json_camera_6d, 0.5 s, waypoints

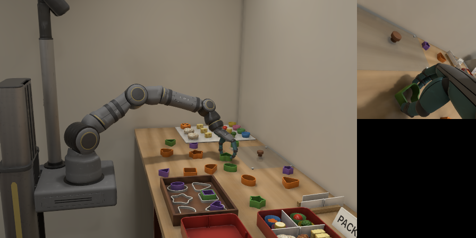R 206 149 1574, -1 97 24, 77 16 -62, 41, tips 13 11 104, 18 65 105, 3 65 106. Base. Camera 547, 1 -97 -24
{"arm": {"position": [0.206, 0.149, 1.574], "rotation": [0.637, -0.178, 0.750, 0.771, 0.158, -0.617], "gripper": 0.041, "thumb": [0.013, 0.011, 0.104], "index": [0.018, 0.065, 0.105], "middle": [0.003, 0.065, 0.106]}, "base": [0.000, 0.000, 0.000]}

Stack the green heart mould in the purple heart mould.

{"arm": {"position": [0.207, 0.074, 1.556], "rotation": [0.637, -0.178, 0.750, 0.771, 0.158, -0.618], "gripper": 0.026, "thumb": [0.014, 0.018, 0.104], "index": [0.018, 0.061, 0.105], "middle": [0.003, 0.063, 0.105]}, "base": [0.000, 0.000, 0.000]}
